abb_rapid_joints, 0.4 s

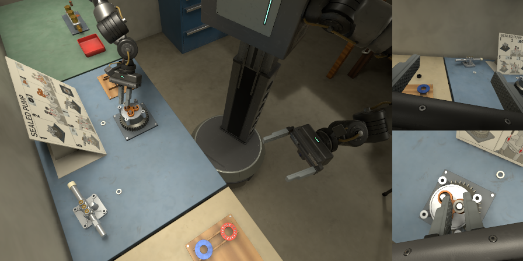R joints 78 54 -107 123 -41 -41 -59, 504 -266 127, 52 18 -84, 34 -94 0, 18. L joints -29 76 -7 133 18 -3 -127, 457 331 304, 84 -54 -7, -55 -84 -5, 110. Torso joints 868. Base. Camera 811 324 868, -43 -32 -84, -61 79 1
T_ROB_R: MoveAbsJ [78.5,53.9,-106.6,122.6,-41.5,-40.9,-59.0], vmax, fine, tool0;
T_ROB_R: g_MoveTo 18.1;
T_ROB_L: MoveAbsJ [-29.4,76.2,-7.0,133.1,17.6,-3.2,-126.7], vmax, fine, tool0;
T_ROB_L: g_MoveTo 110.0;
Set_torso [868.3];
Set_base [0.0,0.0,0.0];

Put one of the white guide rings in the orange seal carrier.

T_ROB_R: MoveAbsJ [78.1,53.8,-106.6,122.3,-41.0,-41.1,-59.4], vmax, fine, tool0;
T_ROB_R: g_MoveTo 16.0;
T_ROB_L: MoveAbsJ [-29.5,76.2,-7.0,133.1,17.7,-3.1,-126.7], vmax, fine, tool0;
Set_base [-0.1,0.0,0.0];
